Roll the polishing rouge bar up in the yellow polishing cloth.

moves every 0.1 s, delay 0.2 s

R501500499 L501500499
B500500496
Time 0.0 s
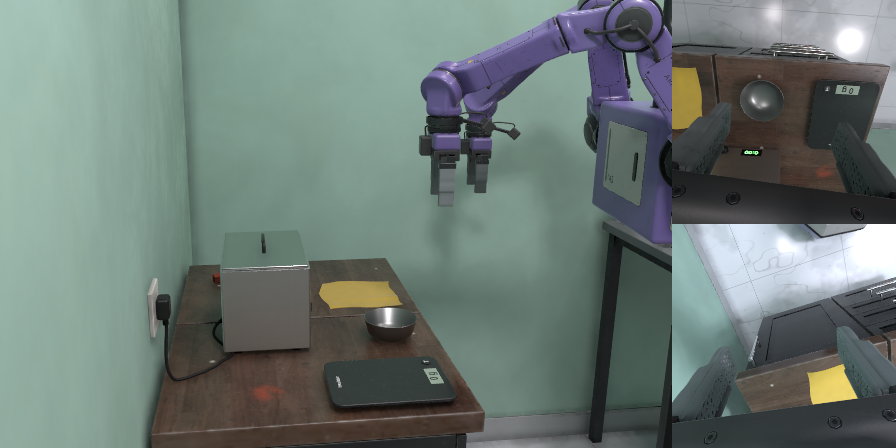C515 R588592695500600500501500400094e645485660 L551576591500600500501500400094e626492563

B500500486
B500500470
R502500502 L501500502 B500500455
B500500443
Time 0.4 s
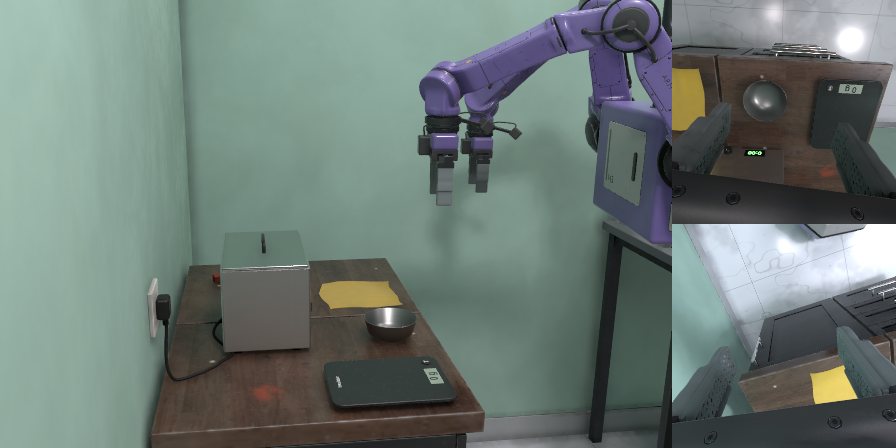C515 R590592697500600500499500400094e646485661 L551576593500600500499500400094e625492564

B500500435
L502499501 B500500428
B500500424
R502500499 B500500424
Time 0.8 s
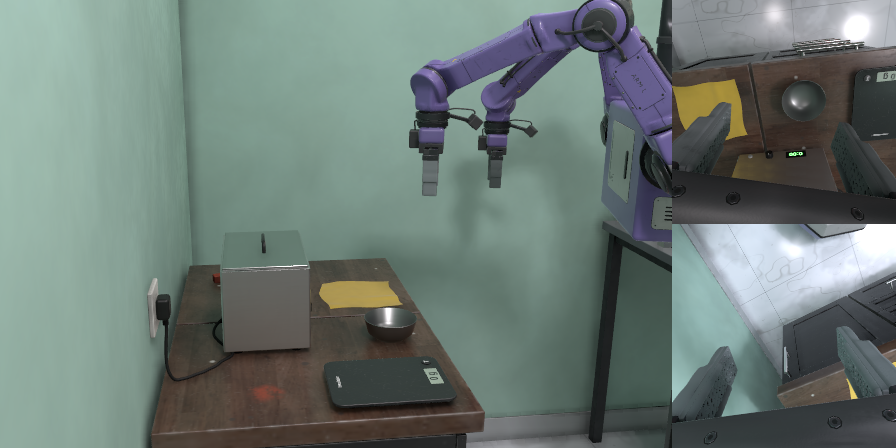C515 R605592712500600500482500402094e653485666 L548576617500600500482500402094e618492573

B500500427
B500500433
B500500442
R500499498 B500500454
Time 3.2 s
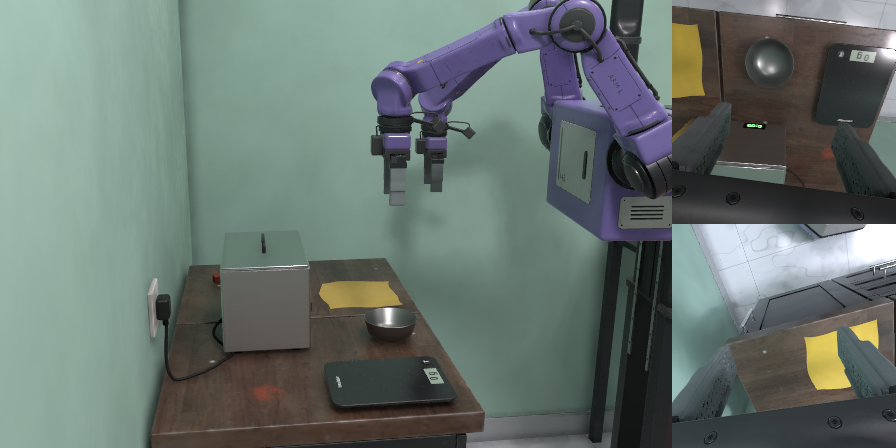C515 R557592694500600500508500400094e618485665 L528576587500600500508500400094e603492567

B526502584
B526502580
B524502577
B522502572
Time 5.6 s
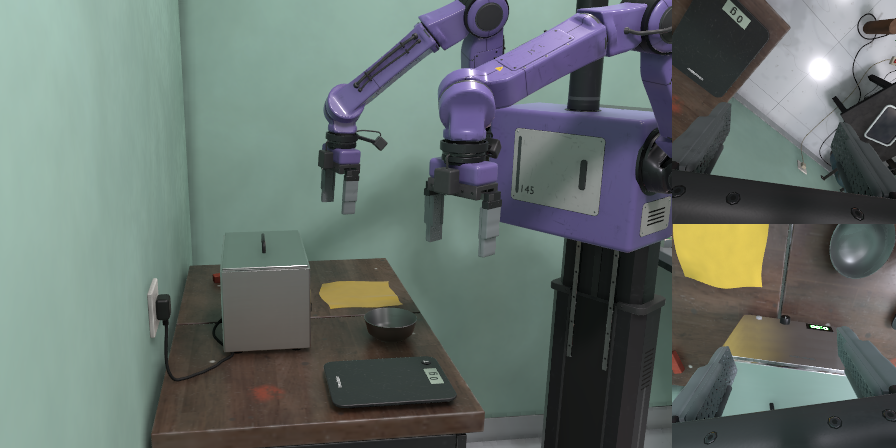C515 R498588628493600503540505409094e572485623 L547576509500600500564500424094e622492535

R456500554503525508500e462509500
R456504553503525508500
R455508552503525508500
R454513550503526508500
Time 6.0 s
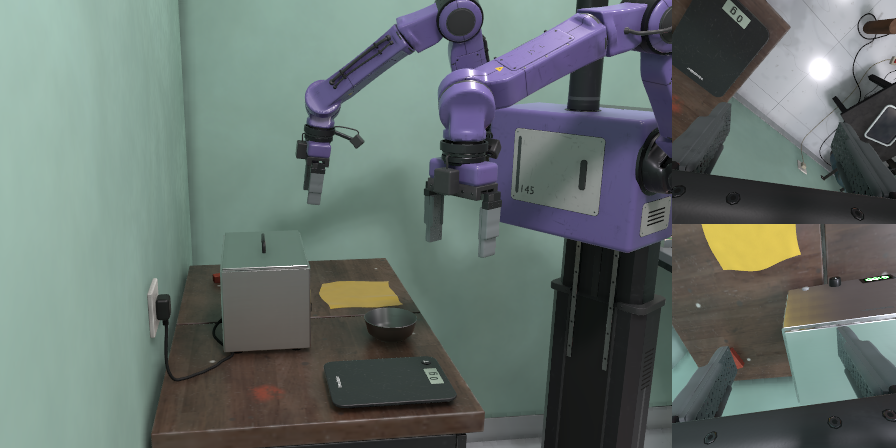C515 R483587647486599508509510401094e560487622 L547576509500600500564500424094e622492535

R454517548503526508500
R454522546503526508500
R455526545503526508500
R456530542502525508500
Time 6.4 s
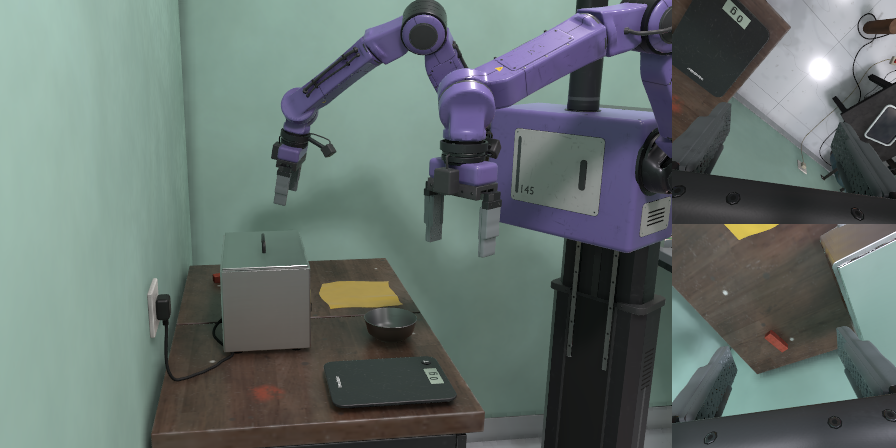C515 R467591664482597517477512403094e544493624 L547576509500600500564500424094e622492535

R457534540502525508500e453544506
R457539536502525509500e456550505
R459543533503526509500e459555506
R461547528503526508500e463560509
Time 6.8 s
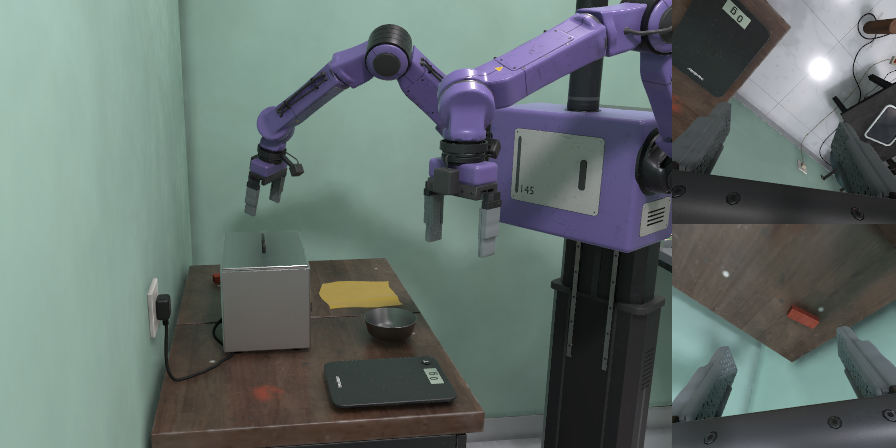C515 R451602679480595525448511416094e526506628 L547576509500600500564500424094e622492535

R464550525503525508500e468564510
R467553521502525508500e473568512
R471553517502525509500
R479549512502525509500
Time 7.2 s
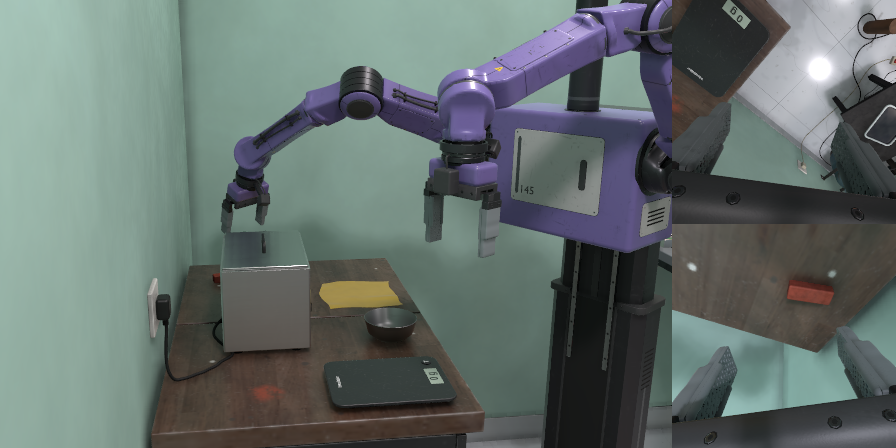C515 R437619689482592535423508437094e512527630 L547576509500600500564500424094e622492535

R487541507502524508500
R494526503501516506500
hold
R500503500500502502500
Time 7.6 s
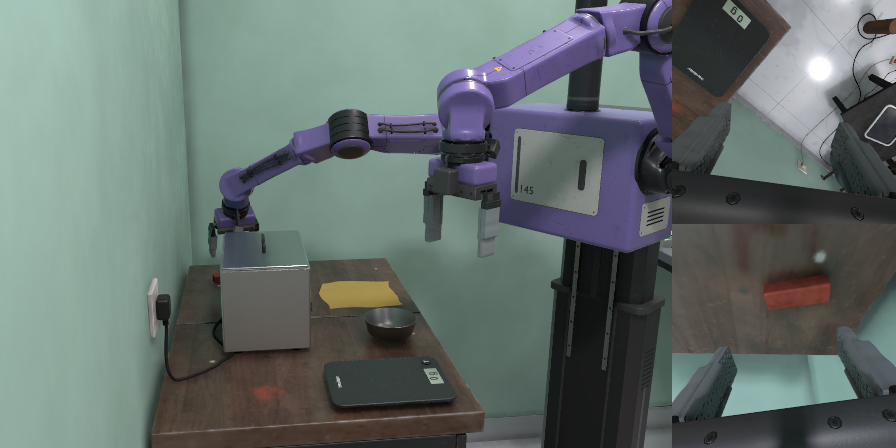C515 R430635693485589542407502463094e507549635 L547576509500600500564500424094e622492535

hold
R500500500
hold
R499501499
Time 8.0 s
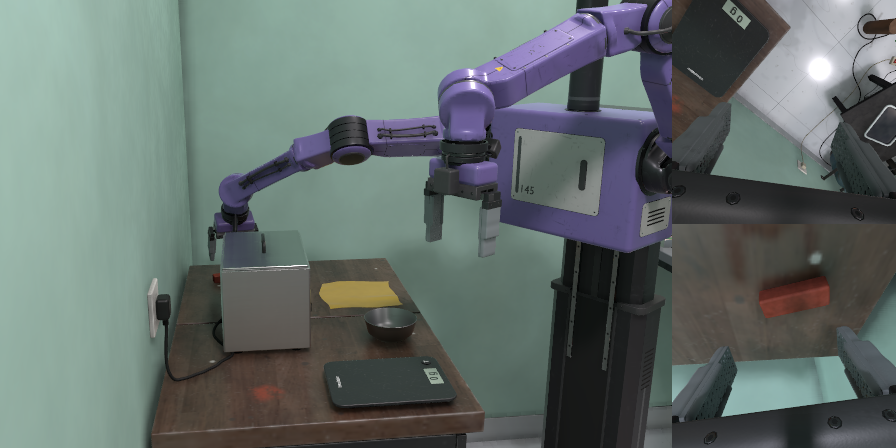C515 R430637693485589543406500467094e506553635 L547576509500600500564500424094e622492535

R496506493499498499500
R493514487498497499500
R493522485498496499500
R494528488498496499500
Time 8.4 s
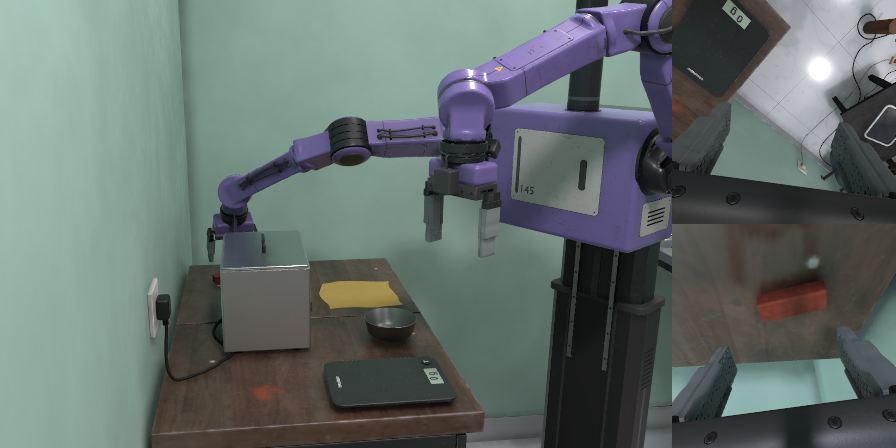C515 R429638692485589542406500466094e506554636 L547576509500600500564500424094e622493535

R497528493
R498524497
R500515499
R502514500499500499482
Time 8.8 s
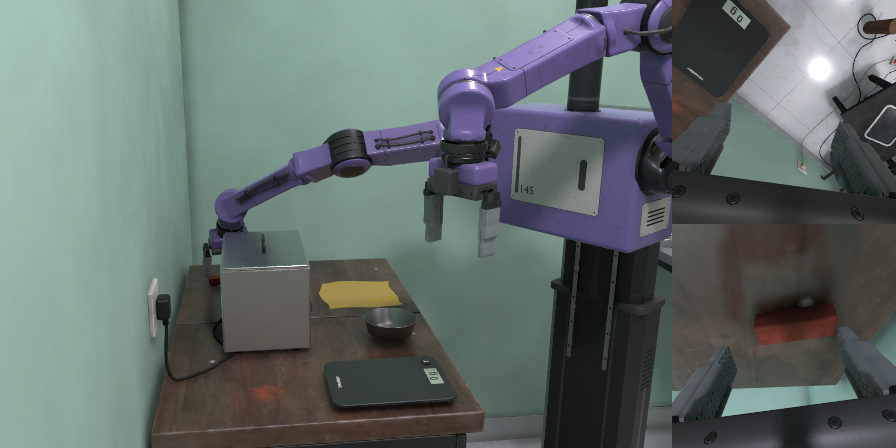C515 R427647688483590540408500462094e506560638 L547576509500600500564500424094e622493535

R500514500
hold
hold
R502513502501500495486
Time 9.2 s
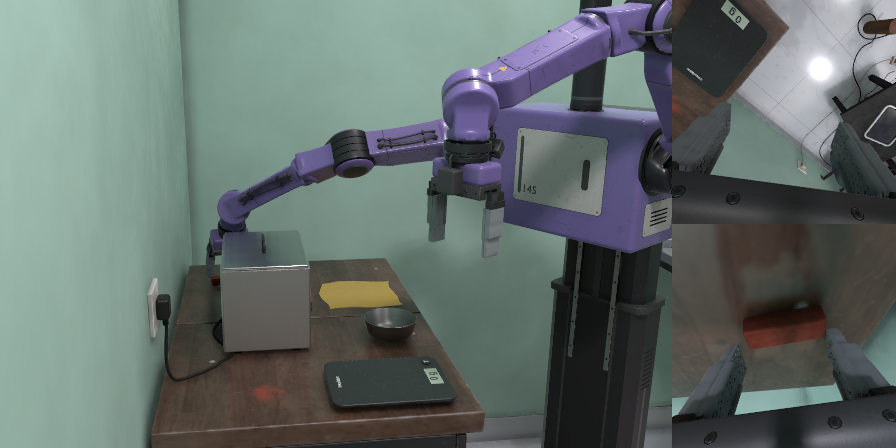C515 R427647687480590539408496462076e506561639 L548576508500600500564500424094e622492535

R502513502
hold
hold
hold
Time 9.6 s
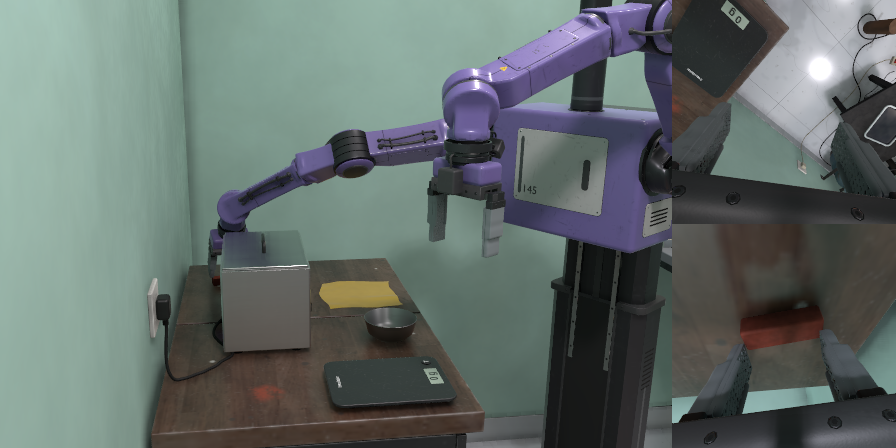C515 R427647687480590539408496462065e506561639 L548576509500600500564500424094e622493535

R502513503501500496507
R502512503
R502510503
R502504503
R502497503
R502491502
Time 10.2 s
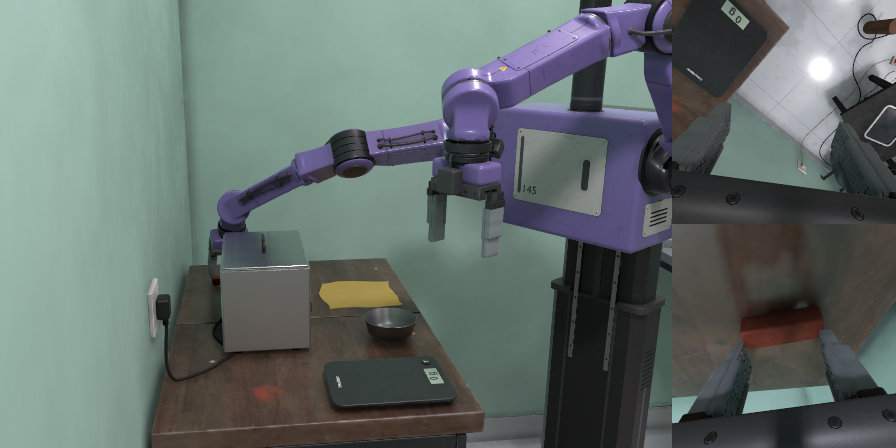C515 R427647687480590539408496462065e506561639 L548576509500600500564500424094e622493535

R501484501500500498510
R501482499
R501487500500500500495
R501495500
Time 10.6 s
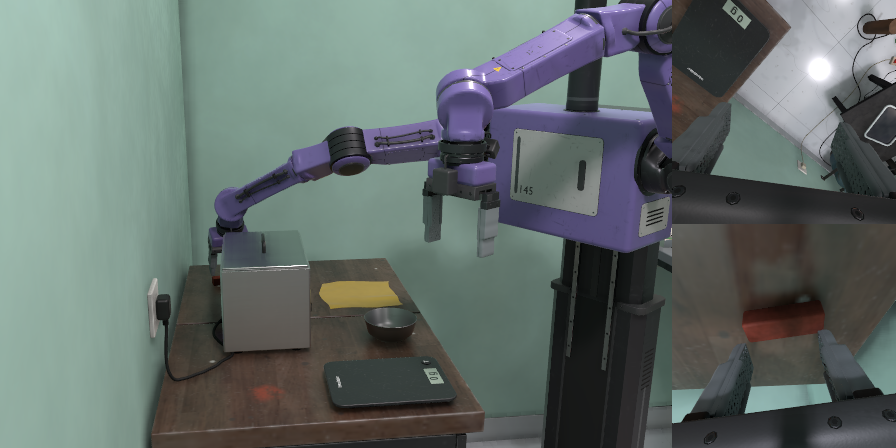C515 R427645688484591539408500462067e506558638 L546576509500600500564500424094e622493535

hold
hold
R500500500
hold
